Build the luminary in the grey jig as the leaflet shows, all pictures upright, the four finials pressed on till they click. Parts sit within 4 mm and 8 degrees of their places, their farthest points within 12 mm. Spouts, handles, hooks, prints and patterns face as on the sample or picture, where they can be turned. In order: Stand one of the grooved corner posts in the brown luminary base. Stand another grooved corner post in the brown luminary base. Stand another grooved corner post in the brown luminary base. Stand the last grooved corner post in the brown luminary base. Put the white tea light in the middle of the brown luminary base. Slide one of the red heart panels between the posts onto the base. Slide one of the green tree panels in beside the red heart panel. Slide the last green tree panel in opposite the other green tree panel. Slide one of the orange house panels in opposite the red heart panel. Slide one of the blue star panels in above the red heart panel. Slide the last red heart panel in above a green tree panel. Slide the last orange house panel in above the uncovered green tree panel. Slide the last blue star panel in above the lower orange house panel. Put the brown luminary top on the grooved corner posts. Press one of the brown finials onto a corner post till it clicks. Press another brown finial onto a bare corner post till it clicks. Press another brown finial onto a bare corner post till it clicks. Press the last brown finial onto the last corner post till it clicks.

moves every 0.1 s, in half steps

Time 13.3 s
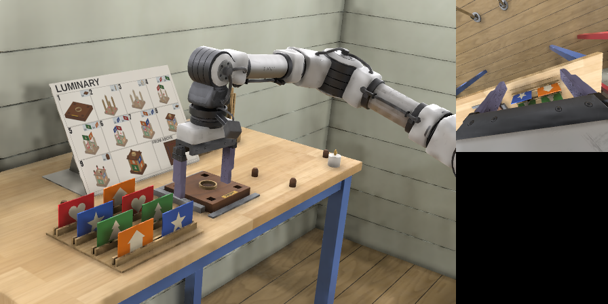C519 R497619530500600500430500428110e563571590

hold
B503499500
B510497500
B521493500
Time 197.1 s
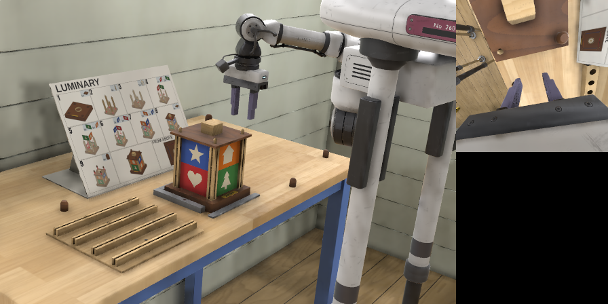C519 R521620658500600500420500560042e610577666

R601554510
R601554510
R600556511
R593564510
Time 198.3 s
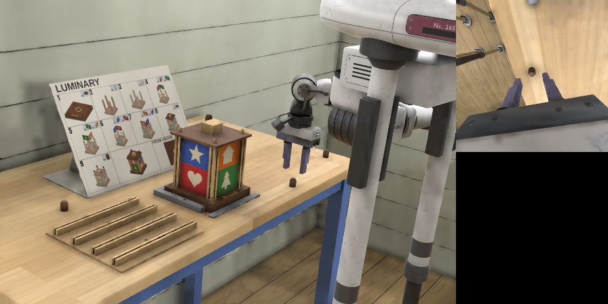C519 R557656662500600500420500560042e646602644

hold
R500508500
R499520499
R497536500
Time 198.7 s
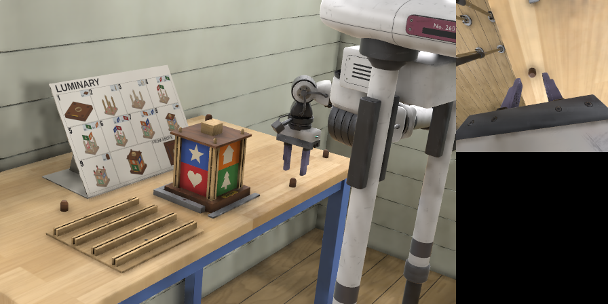C519 R557658661500600500420500560042e646603644

R499546501
R500540500
R500526500
R500512500
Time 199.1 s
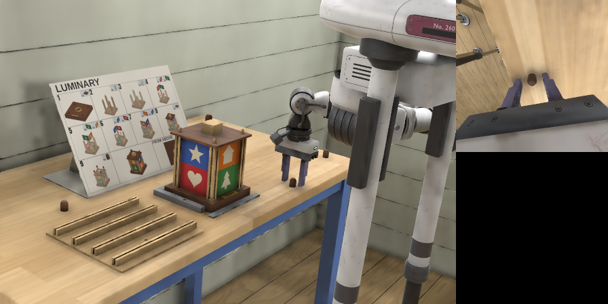C519 R557666661500600500420500560042e645606644

hold
hold
R500500500500500500460
R500500500500500500460
R500500500500500500460
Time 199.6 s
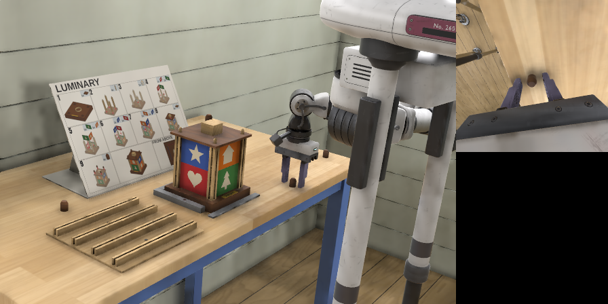C519 R557666662500600500420500560037e645607643

R500500500500500500463
hold
hold
hold
hold
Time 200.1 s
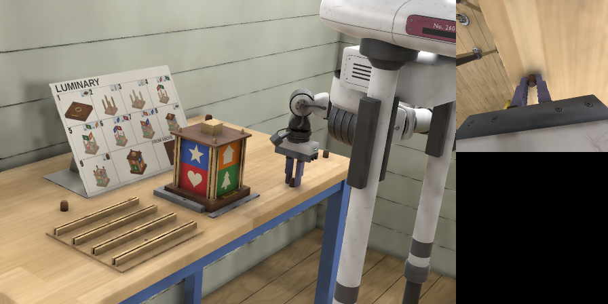C519 R557666662500600500420500560018e645607643

R500486500
R500468500
R500438500e499474504
R500414497e497464506
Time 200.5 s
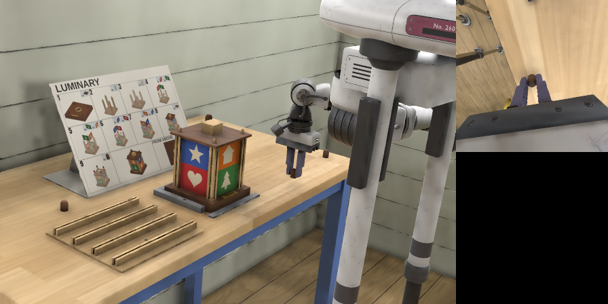C519 R557659662500600500420500560018e646603644

R494402489
R483400474
R470412452
R458430433
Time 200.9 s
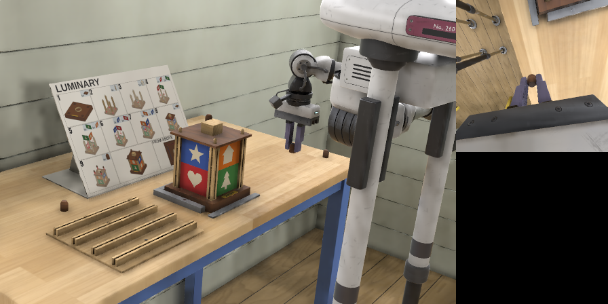C519 R552637655500600501420500560018e643593647

R446444422
R438450423
R428452430
R420454437
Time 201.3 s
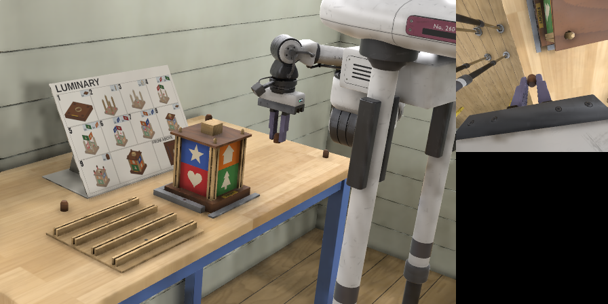C519 R539627639500600501420500560018e629582658

R413454444
R412452448
R414452450
R414454450
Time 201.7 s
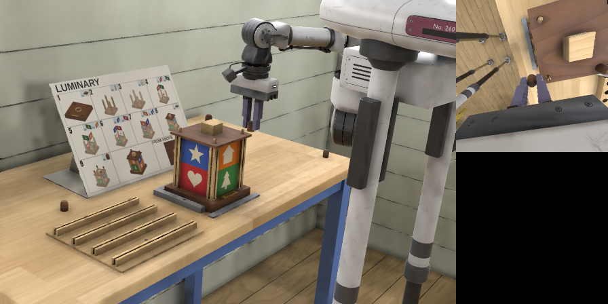C519 R523618630500600500420500560018e605569666

R415454451
R419462452
R433488461e406498510
R450516472e424526516
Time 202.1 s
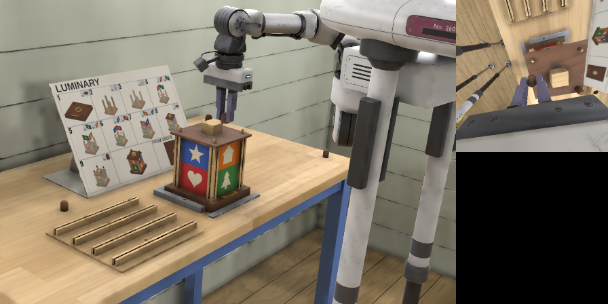C519 R505611619500600500420500560018e582561667

R471532485e457528512
R490532494
R499520499
hold
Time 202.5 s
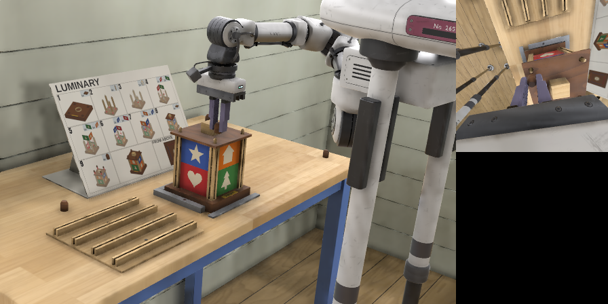C519 R502617618500600500420500560018e576565669

hold
hold
R497504495
R494510489
R494514492
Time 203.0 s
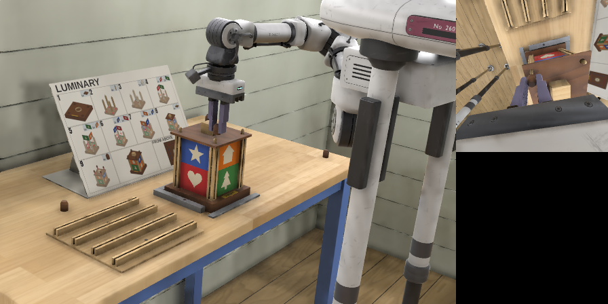C519 R502618617500600500420500560018e575565669

R496514496
R499514499
R500514500
R500516500
